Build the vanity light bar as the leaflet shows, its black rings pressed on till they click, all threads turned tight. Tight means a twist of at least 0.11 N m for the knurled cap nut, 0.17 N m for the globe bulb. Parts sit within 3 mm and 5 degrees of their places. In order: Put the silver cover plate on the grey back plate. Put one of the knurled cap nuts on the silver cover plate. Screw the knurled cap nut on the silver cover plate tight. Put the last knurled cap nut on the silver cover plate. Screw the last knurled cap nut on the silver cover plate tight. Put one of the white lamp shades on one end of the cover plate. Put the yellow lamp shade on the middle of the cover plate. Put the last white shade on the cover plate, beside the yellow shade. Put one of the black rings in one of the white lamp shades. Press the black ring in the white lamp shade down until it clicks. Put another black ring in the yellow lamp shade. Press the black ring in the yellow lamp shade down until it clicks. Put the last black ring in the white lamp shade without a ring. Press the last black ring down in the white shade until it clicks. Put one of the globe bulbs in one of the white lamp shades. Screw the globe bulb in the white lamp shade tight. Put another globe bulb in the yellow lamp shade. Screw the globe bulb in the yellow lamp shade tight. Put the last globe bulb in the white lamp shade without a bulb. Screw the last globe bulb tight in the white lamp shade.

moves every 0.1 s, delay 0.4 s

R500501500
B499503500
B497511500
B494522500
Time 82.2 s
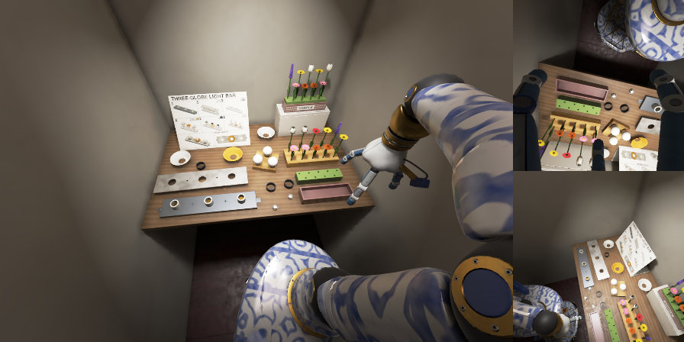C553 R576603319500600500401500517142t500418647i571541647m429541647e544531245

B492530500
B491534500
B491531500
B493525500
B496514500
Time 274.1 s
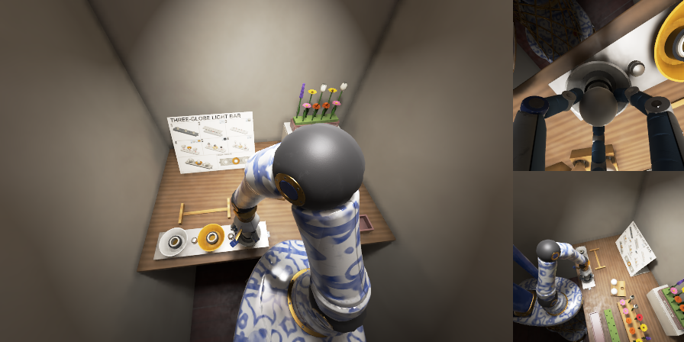C553 R493674308500600500461500592047t500468646i527516647m473516647e517539278

R500500500500560500500e487501488
R500501500500560500500
R500500499500561500500i487494495m511491495
R500500499500561500500
R501501500501557500500i484500496m507486496
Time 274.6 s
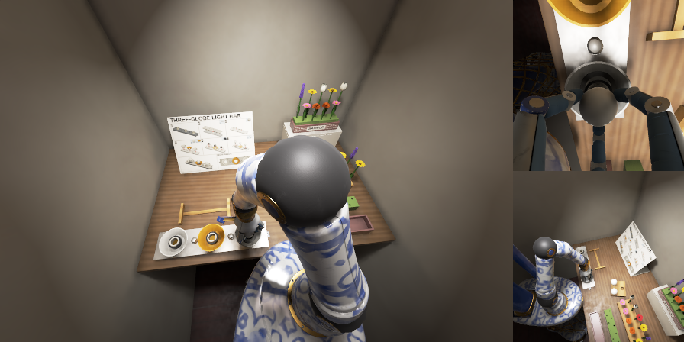C553 R493674308501600500564500577047t500468646i527516647m473516647e511540273

R501500500501537500500i483503496m506485496
R500501499500515500500i483504496m505483496
R500501499
hold
Rt500507498i490498497m507492497
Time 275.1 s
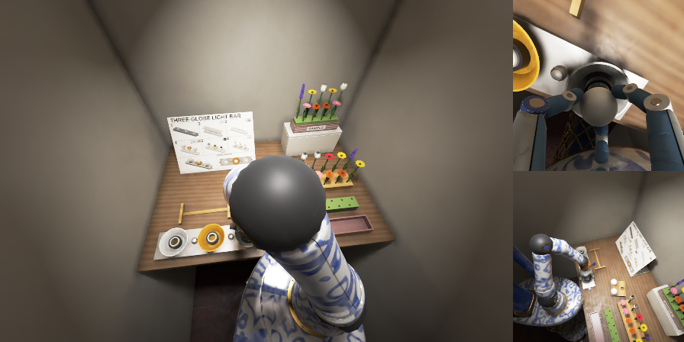C553 R493674308500600500599500485047t500469646i529511646m476520646e506541268

R500500499t500502499i496500499m502497499
R500499499t500499500i501500500m500501500
Rt500499500m499501500
Rt500498500i500501500m498501500
Rt500498500i501501500m498501500
Rt500494500i504504500m495502500
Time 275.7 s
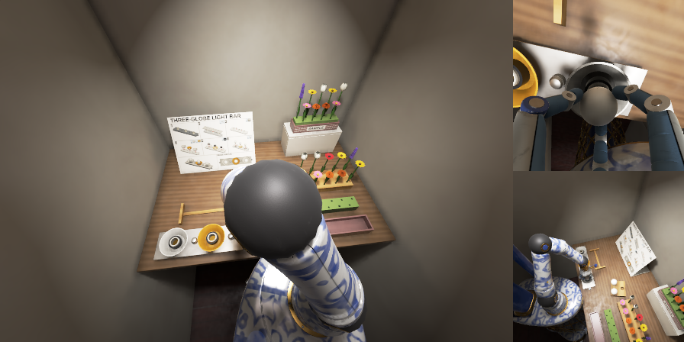C553 R493674308500600500598500480048t500468646i530513647m475520646e506541268

Rt500494500i506507499m493501500
Ri504506499
R501497501i501504500m496499500
R501488500m498499500
R501479500500499500500
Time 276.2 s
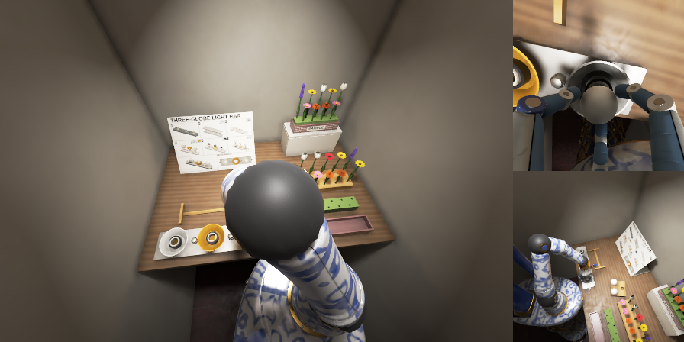C552 R493673308500600500598500480060t500462647i534516647m470522647e506541268

R502476502500497500500
R506478509500492500500m499500500
R515483520500485499500
R525488533500477499500
R533493544500470500500
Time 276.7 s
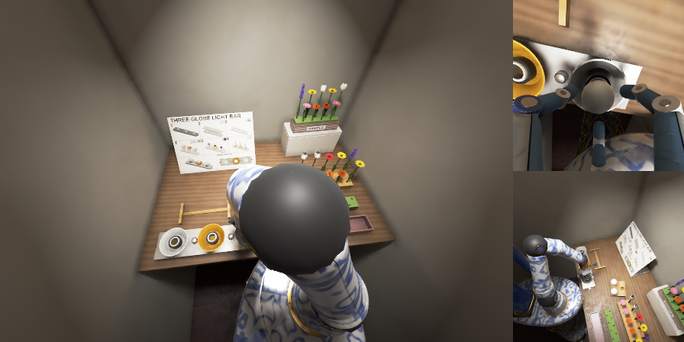C552 R493666308500600500598500482064t500460647i536520647m466520647e512538264

R538497551500466500500
R540500554501464499500
R540503555501464499500
R541505554500463499500
R539507552500465500500
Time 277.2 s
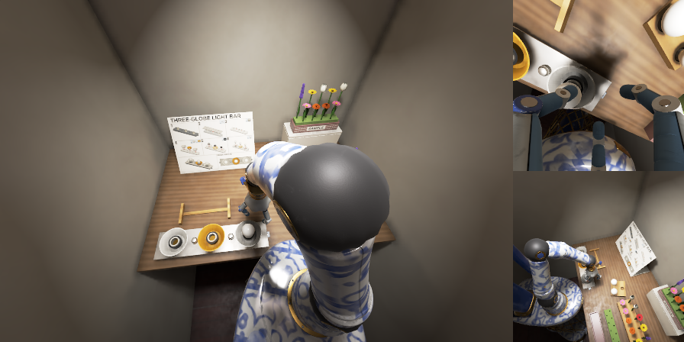C553 R506659326500600500597500524065t500460647i535520647m465520647e518537272

R535509546501469500500
R528510536501475500500e508515529
R519512524501481500500
R510510514501488500500
R504506506
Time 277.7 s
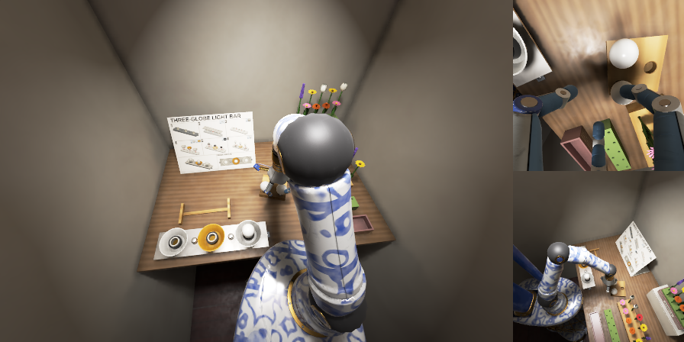C553 R526662353500600499565501576065t500460647i535520647m465520647e522545293

hold
hold
hold
R499506499
R499512498500500499500
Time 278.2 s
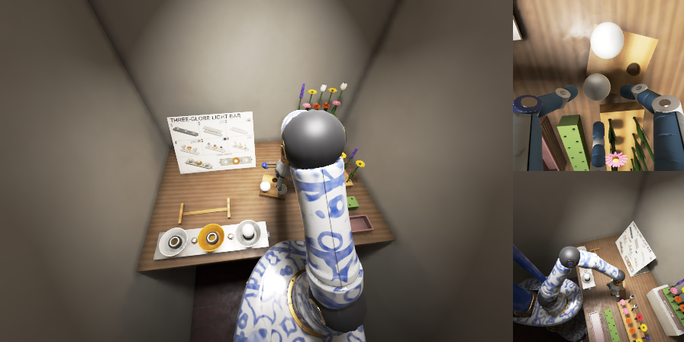C553 R531665360500600500549500587065t500460647i535520647m465520647e524548300

R499517498
R499520499t500502500i497499500m502498500
R499521500t500503499i496497499m504497499
R500521500t500502500i498499500m502499500
R500517500t500504500i496497500m504498500
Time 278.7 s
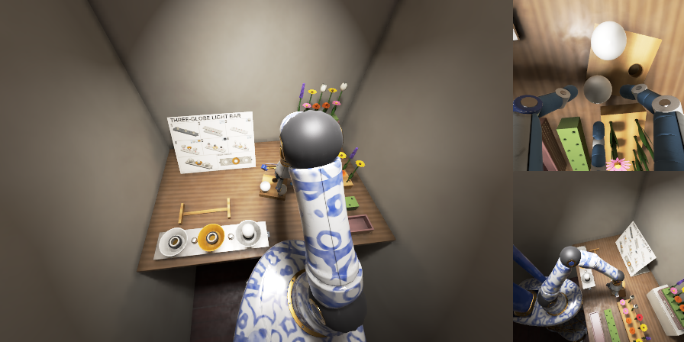C553 R531669360501600500549500587065t500460647i535520647m465520647e523550301

R501513500i496498500m504498500
Rt500504500i496498500
R500503500t500504500i496498500m504498500
Rt500504500i496498500m504498500
Rt500501500i496497500m504498500
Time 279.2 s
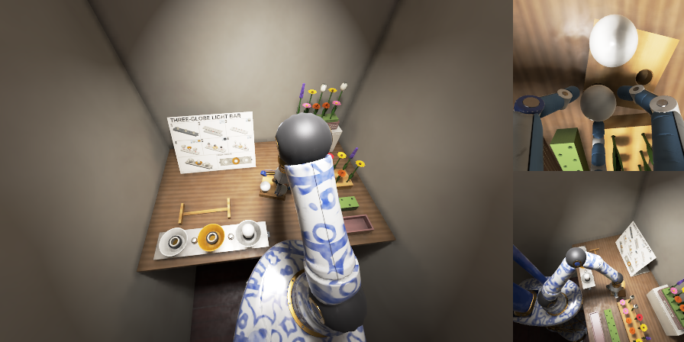C553 R531678360501600500549500587055t500464646i531518647m469518646e522554306

Rt500502500i496498499m503498499
Rt500506498i492495497m507495497
R500500499t500509497i489494496m511494496
R500491499
R499482499500497500500
R495475496500485500500
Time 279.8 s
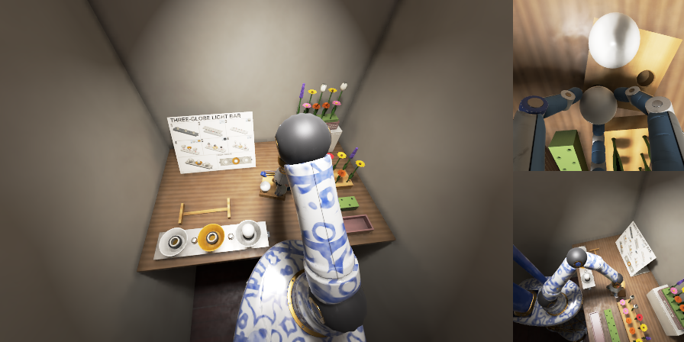C553 R531679360501600500549500587049t500467647i528516647m472516647e522554307

R489474491500471500500
R479478484500459500500
R471483479500452500500
R467488476499448499500
R466491475499447499500
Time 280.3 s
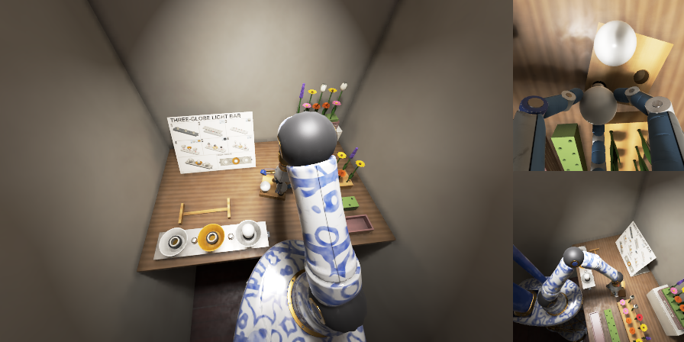C553 R530672359500600500542499591047t500468646i527516646m473516646e523551302

R465494474499448500500
R464495474499448500500
R465496474499448500500e497494487
R465497474499448500500
R465498474500448500500
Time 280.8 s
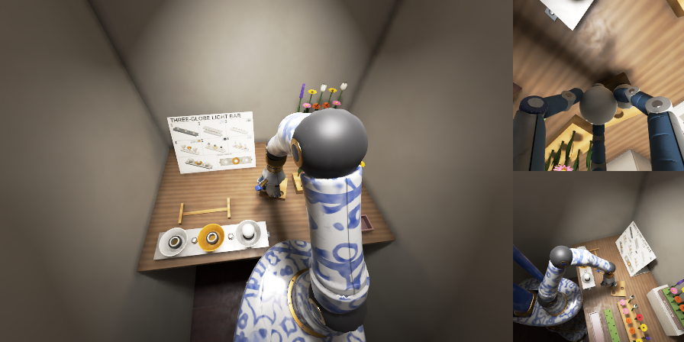C553 R514663347500600501451499587047t500468646i527516646m473516646e526541290

R465499475500448500500
R464500475500448499500
R464500474499448499500
R464500473499447500500
R465501474499447500500
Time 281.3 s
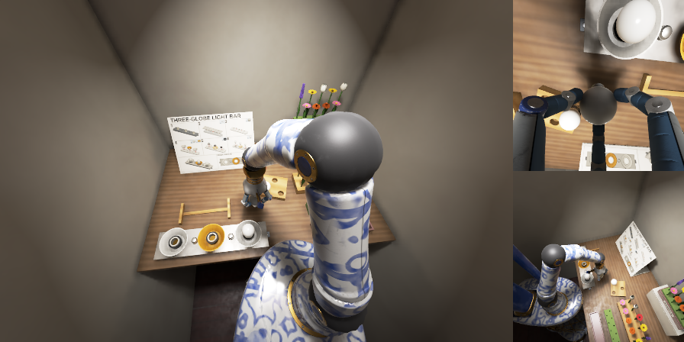C553 R496661333500600501401500511047t500468646i527516646m473516646e525539284

R465502474500448500500
R465503474500448500500
R465503474499448500500
R465504475499449500500
R468506477500453500500e485508506
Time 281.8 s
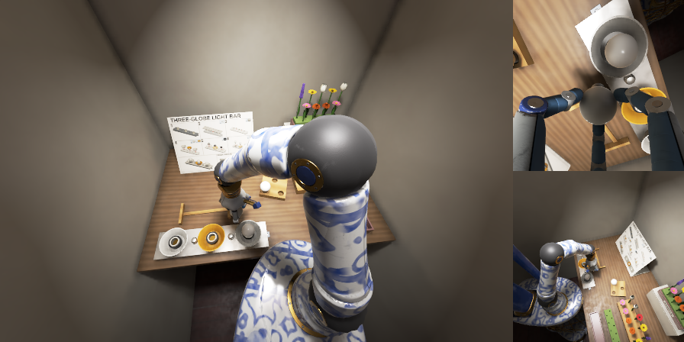C552 R479660321500600501427501432047t500468646i527516646m473516646e523540283

R473508480500458500500e485508505
R480509485500468500500
R488509491500478500500
R495506496500489501500
hold
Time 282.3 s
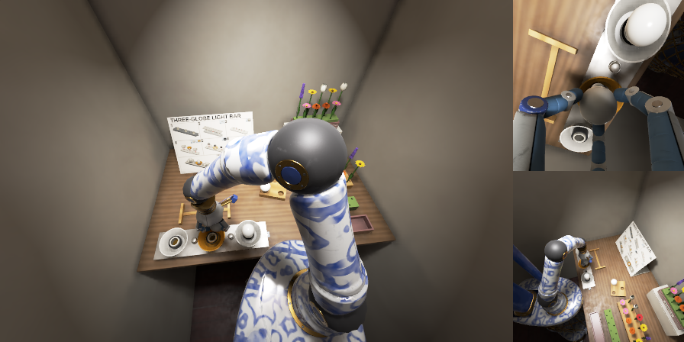C553 R460662306500600500517500401047t500468646i527516646m473516646e515544287

R500501500
hold
hold
R501503500
R501506499
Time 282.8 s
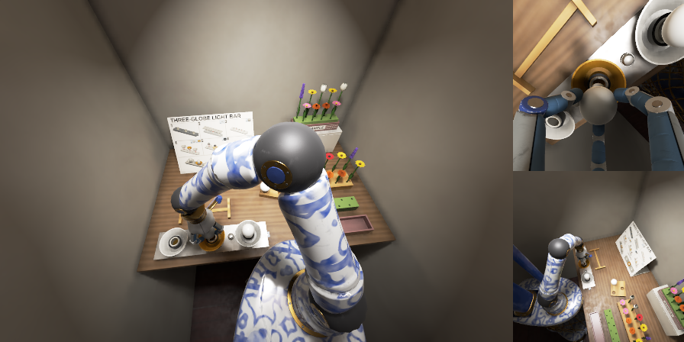C553 R455665303500600500543500410047t500468646i527516646m473516646e513546288

R501508499
R500509500
R500510500
R500510500
R501510500
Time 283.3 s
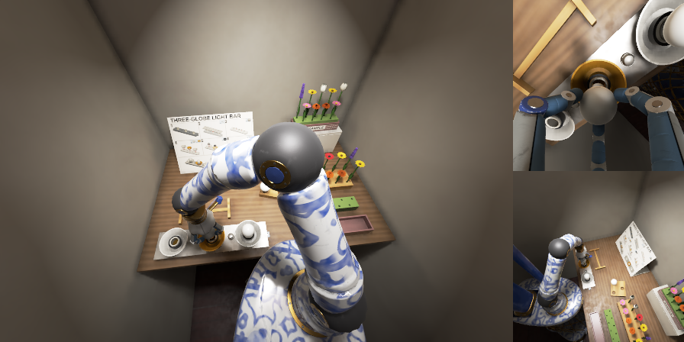C553 R455666303500600500543500410047t500468646i527516646m473516646e512546289

R500509500500503500500
R500506501500522500500
R500503501499544500500i489494496m509493497
R500503501500555500500
R500503501500558500500
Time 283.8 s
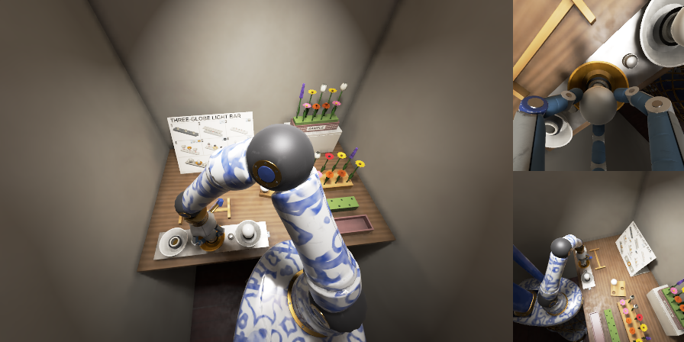C553 R455671303500600500541500409047t500468646i527516646m473516646e510548291

R500502500500558501500
R500502500500558501500
R500502500500558500500e490498483
R500502501500558500500
R500502501500558500500
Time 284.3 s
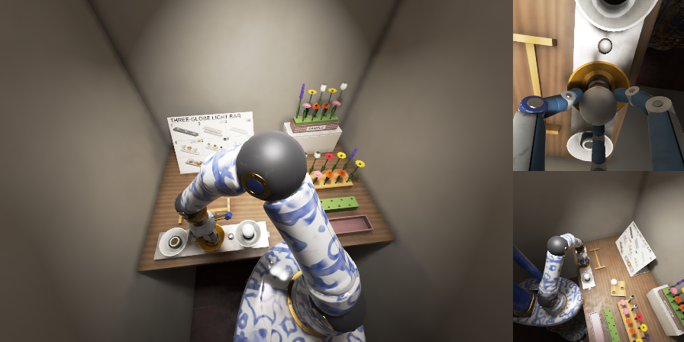C552 R455671303500600500454500411047t500468646i527516646m473516646e506547285

R501502501500558500500
R500502500500558500500
R500502500500558500500
R501502500500558501500
R501502500500559501500e491501483
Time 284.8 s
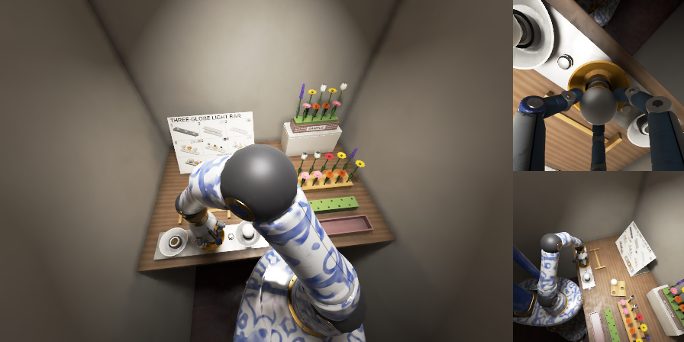C552 R455671303500600500400500493047t500468646i527515646m473516646e502547278

R501502500500558500500
R500502500500558500500
R500502500500558500500
R501502500500558500500
R500502500500557500500
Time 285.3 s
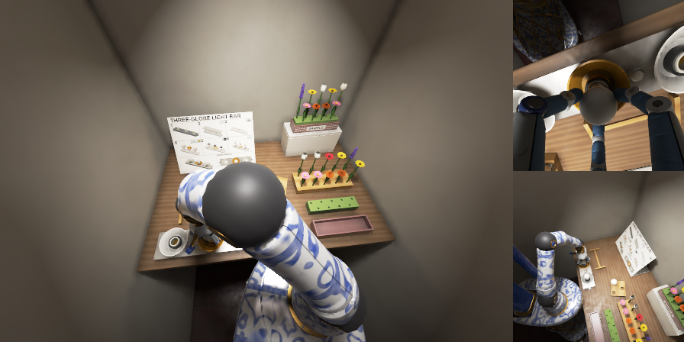C552 R455672303500600500443500582047t500468646i527516646m473516646e497547270

R500502499500557501500
R500502499500557501500e490505482
R500502500500558500500
R500502500500557500500
R500502500500555500500t500506499i492496498m507495498
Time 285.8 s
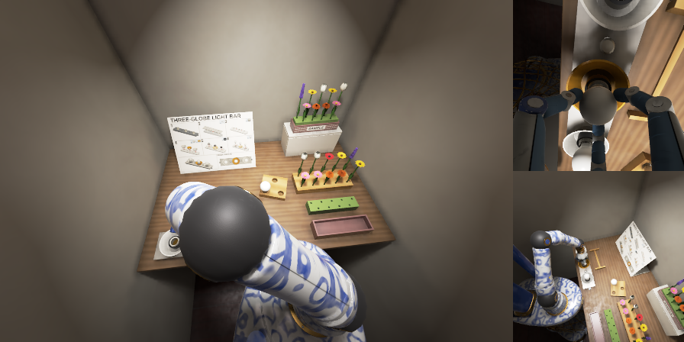C553 R455672303500600500541500591047t500468646i527516646m473516646e493549263

R500501499500542500500t500502499i497498499m503498499
R500501499500526500500t500499500i501500500m500501500
R500501500500505500500i501501500m499501500
R500501500500487500500t500498500i501501500m498500500
R500501500500466500500t500498500i501501500m497501500
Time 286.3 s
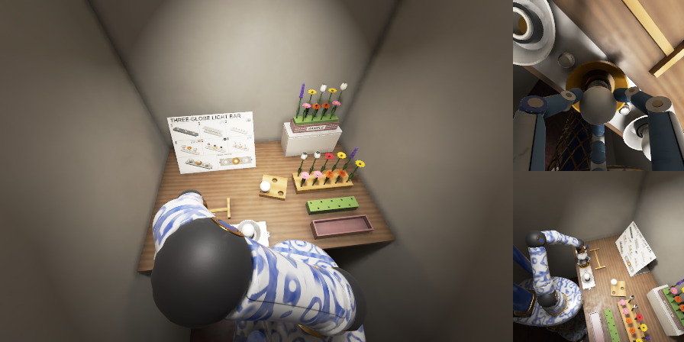C552 R456672303500600499598500520048t500468646i528516646m473516646e488552255

R500501500500450500500t500497500i502501500
R500501500500443500500t500498500m498501500
R500501500500441500500i502501500m498501500e509494513
R500501500500441500500t500499500i502501500
R500501500500441500500
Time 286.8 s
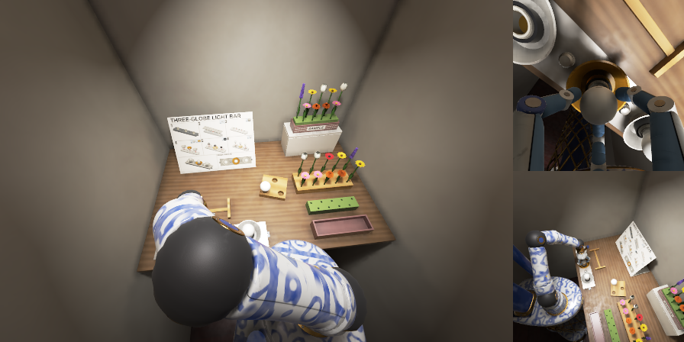C552 R455672303500600499585500552054t500465646i530517646m470517646e490551258

R500501501500441500500m499501500
R500500501500441500500
R500501500500441500500t500499500
R501501500500442500500
R501501500500442500500
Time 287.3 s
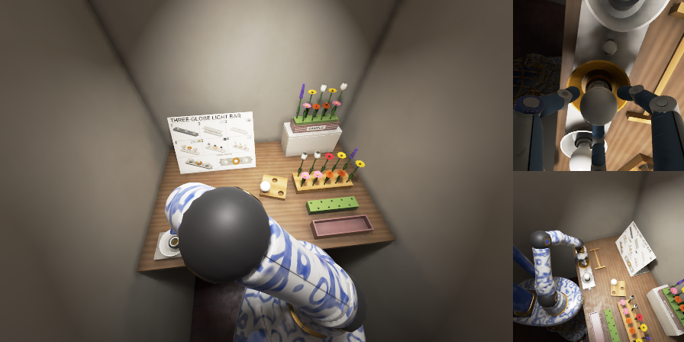C553 R455672303500600500496500600058t500463646i532519647m468519646e495548266

R500501500500441499500
R500501500500441499500e507500511
R500501500500441500500
R500501500500441500500
R500501500500442499500
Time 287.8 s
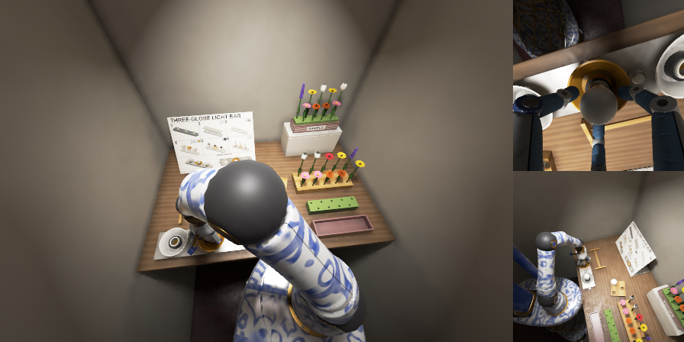C553 R456672303500600500417500555059t500462646i532519647m468519646e499547273

R500502500500442499500
R500501500500441499500
R501501500500441500500
R500501500500441500500e508501513
R500501500500441500500
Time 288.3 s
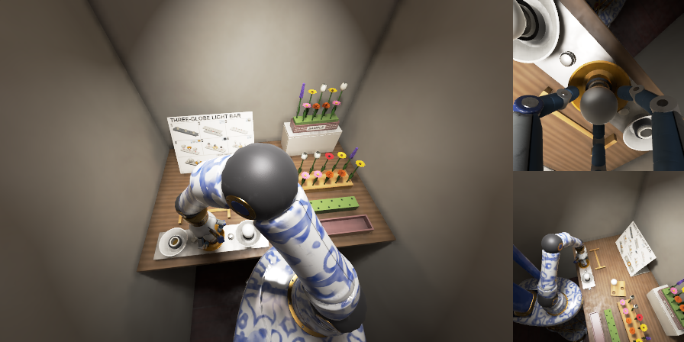C553 R455671303500600500411500454059t500462646i532519647m468519646e503547279

R500501500500444499500t500502500i498499500m502499500
R501502500500459499500t500504500i496498500m504498500
R500502500500476500500
R500501499500490500500t500504500i496498500m504498500
Rt500504500i496498500m503497500
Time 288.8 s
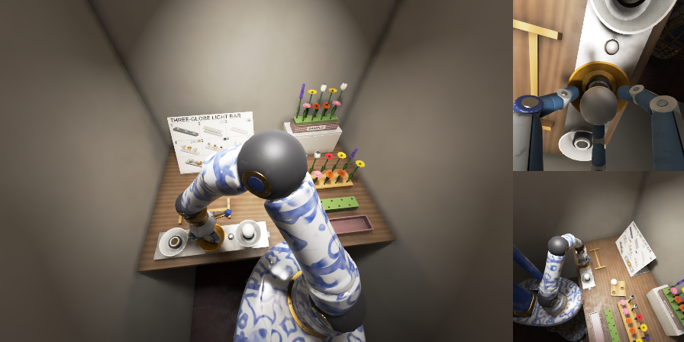C552 R455672303500600500506500400059t500462646i532519647m468519646e508548289

Rt500504500i496497500m504497500
Rt500501500i498499499m501499500
R500501500499501500500t500503499i494496498m506497498
R500501500499506501500t500507498i490494496m510495496
R500501500500514501500t500508497i489494496m511494496
R500500500500532500500i488494496
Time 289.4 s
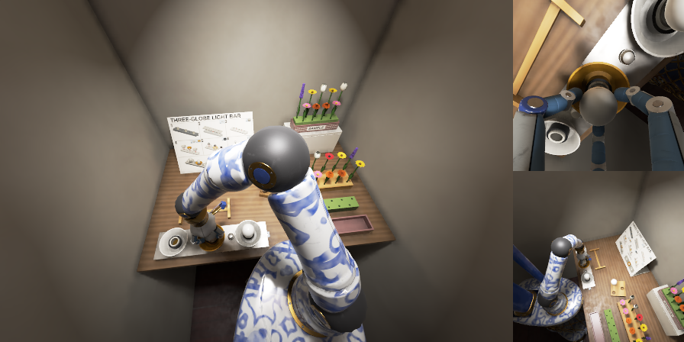C553 R456672303500600500528500404049t500467646i528516647m472516647e509549290

R500500500500549500500t500507498
R500500500500557500500e491496482
R500500500500559501500
R500500500500559501500
R500500500500559500500
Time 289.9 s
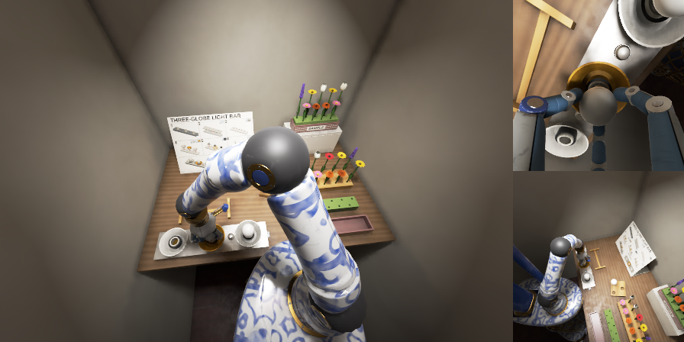C553 R456672303500600499496499400047t500468646i528515646m473516646e507548288

R500500500500559500500
R500500500500559500500
R500500500500559501500
R500500500500559501500e491499484
R501500500500559501500i488496497m509493497
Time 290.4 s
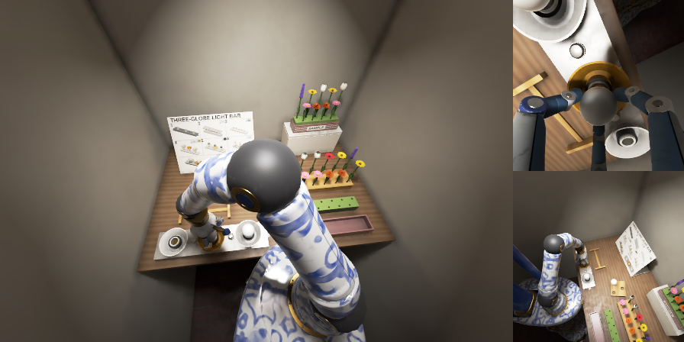C553 R455672303500600500411500454047t500468646i528515646m473516646e503547280

R500500500499559500500
R500500500499559500500
R500500500500559500500
R501500500500559500500
R501500500500559500500e491503481
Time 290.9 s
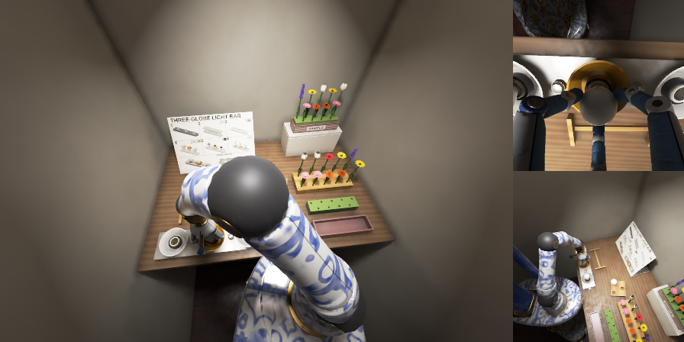C553 R456672303500600500411500546047t500468646i527515646m473516646e499547274

R501500500500559500500i490494496m511494496
R501500499500559500500
R501500499500558500500
R500500499500558500500
R500500500500559500500
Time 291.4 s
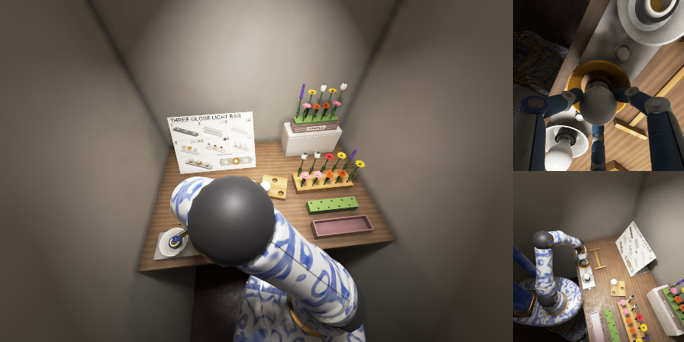C553 R455672303500600499508501600047t500468646i527516647m472515646e493549264

R500500500500557500500t500506498i491496497m507495497
R500500500500543500500t500502499i497499499m502498499e491506484
R500500499500526500500t500499500i501500500m499500500
R500500499500505500500t500498500i501500500m499500500
R501500500500487500500t500498500i501501500m498501500
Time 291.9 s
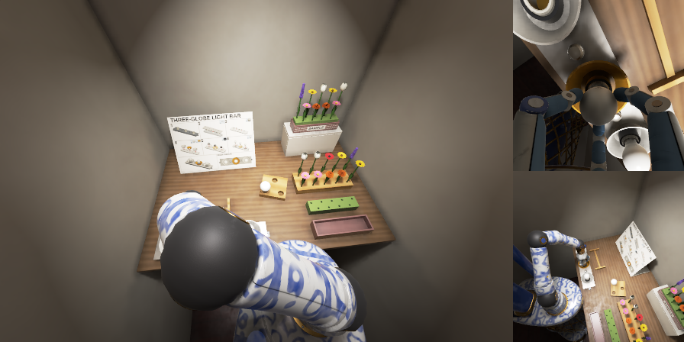C553 R455673303500600499591501542047t500468646i527515647m473516646e489552257

R501501500500466500500t500497500i501501500m498501500
R500501500501450500500t500497500i503502500m497502500
R500501500501442500500i503501500
R500501500500441500500i503502500m498501500
R500501500500441500500t500499500
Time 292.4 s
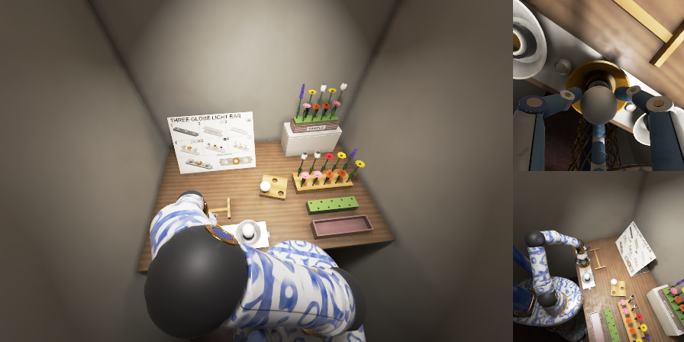C553 R455672303499600499597501526052t500466646i530517647m471517646e488552256

R500501501500441500500
R501501500500442500500m499500500
R500501500500442500500e508497512
R500501500500441500500
R500501500500441500500
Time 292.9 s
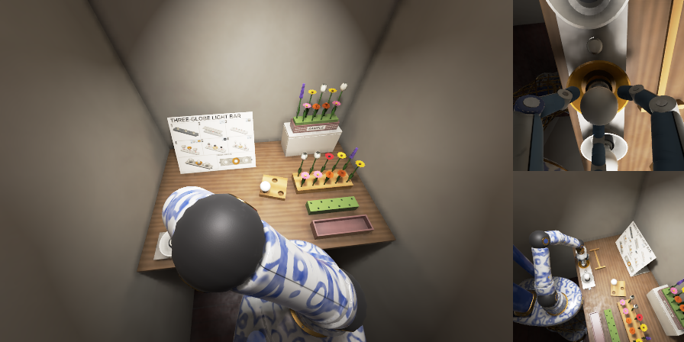C553 R455673303499600500528500596059t500463646i533519647m468519646e494549265

R500501501500441500500
R500501500501441500500
R500501500501441500500
R500501500500442499500
R501501500500442499500
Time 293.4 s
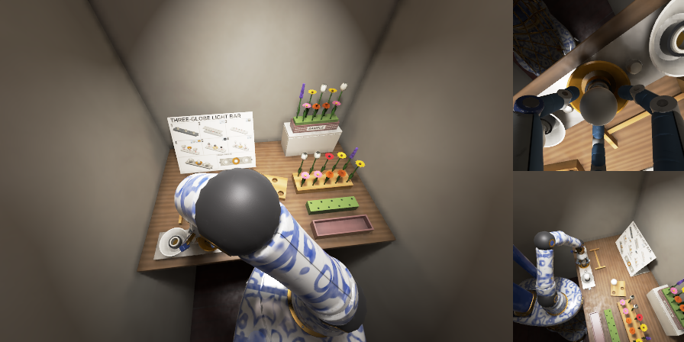C552 R455673303500600499438500578059t500463646i533519647m467519646e497547271

R500501500500441500500
R500501500500441500500e508500512
R500501500500441500500
R500501500500441500500
R501501500500442500500
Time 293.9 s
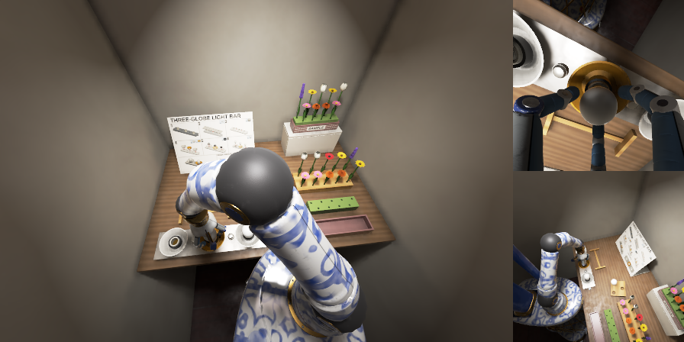C553 R456672303500600500403500474060t500463646i533519647m467519646e503547280

R501501500500442500500
R500501499501444499500t500502500i497498499m502499500
R500501500501459500500t500504500i495497499m504498500
R500501500500477500500m504498500
R500501500500496500500t500504500i496498500m504498500
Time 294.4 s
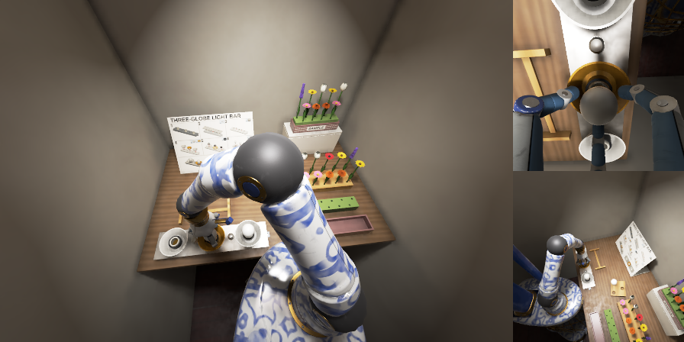C553 R455672303499600499465499406060t500463646i533519647m467519646e506548286

R500501500500511500500t500504500i496498500m504498500
R500501500500531500500t500504500i500501500m504498500e494497489
R500501500500549500500t500501500i498499499m502498499
R500501500500558501500t500504499i493497498m506495498
R500501500500559501500t500507497i488494496m510493496
